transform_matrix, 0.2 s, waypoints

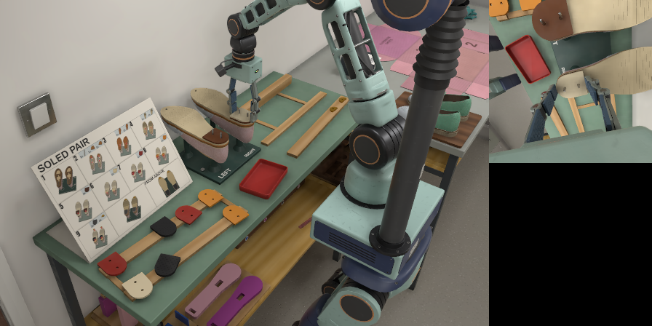R 506 -115 162, 0 0 -100, 100 0 0, 66. Base. Camera -278 934 1006, 47 -63 -62, -80 -60 0
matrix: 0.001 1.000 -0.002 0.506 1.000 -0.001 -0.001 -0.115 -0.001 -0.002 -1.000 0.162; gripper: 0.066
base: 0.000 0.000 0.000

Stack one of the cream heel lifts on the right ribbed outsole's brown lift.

matrix: -0.002 1.000 -0.003 0.506 1.000 0.002 0.000 -0.115 0.000 -0.003 -1.000 0.162; gripper: 0.077
